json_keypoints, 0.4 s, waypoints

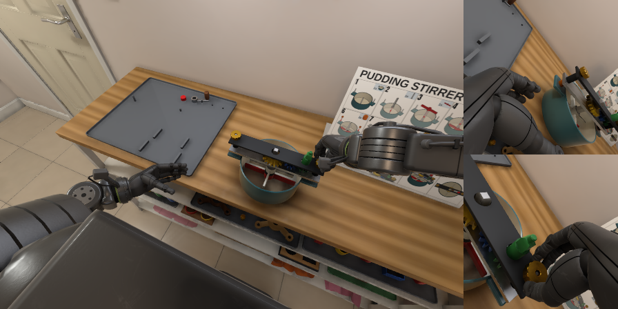R 471 -59 160, -1 0 -100, 92 40 -1, 20, tips 13 22 104, 20 54 105, 5 55 105, -8 33 53, -18 33 48. L 299 265 126, 29 -96 -3, -89 -29 36, 81, tips 13 10 103, 18 -89 104, 3 -90 105, -11 -90 102, -24 -88 86. Base. Camera 118 31 589, 54 24 -81, 41 -91 0
{"right": {"points": [472.1, -58.7, 279.8, 453.1, -67.2, 159.9, 489.5, -51.4, 159.6], "thumb": [12.8, 22.4, 103.8], "index": [20.3, 54.2, 104.7], "middle": [5.0, 55.1, 104.5], "ring": [-8.5, 33.4, 53.1], "little": [-17.5, 32.9, 48.1]}, "left": {"points": [263.4, 379.5, 130.2, 254.0, 250.5, 144.4, 343.4, 279.2, 108.2], "thumb": [12.6, 10.4, 103.3], "index": [17.7, -89.0, 104.3], "middle": [3.3, -89.5, 105.2], "ring": [-10.6, -90.1, 102.1], "little": [-23.7, -87.9, 85.7]}, "base": [0.0, 0.0, 0.000]}

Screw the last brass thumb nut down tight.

{"right": {"points": [472.9, -58.6, 280.0, 460.9, -54.1, 160.1, 482.8, -64.0, 159.9], "thumb": [15.6, 47.4, 93.9], "index": [18.3, 42.1, 100.7], "middle": [4.3, 43.1, 99.6], "ring": [-8.4, 33.5, 50.6], "little": [-17.4, 33.0, 45.4]}, "left": {"points": [264.1, 379.9, 130.0, 254.6, 250.8, 144.1, 344.0, 279.6, 107.9]}}
